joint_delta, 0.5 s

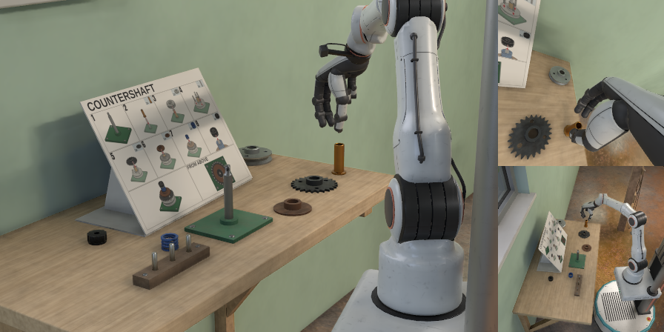R joints 67 16 91 7 46 -44, 376 -581 147, 0 1 -100, 68 -73 0, 37, tips 21 37 177, 34 96 178, 9 96 178, -14 57 94, -30 56 84. Torso joints 392. Base. Camera -124 1343 652, 34 -89 -30, -94 -35 -2

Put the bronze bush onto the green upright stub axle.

R520545483518461500501t500500500i500500500m500500500r500500500l501500500 B500500500
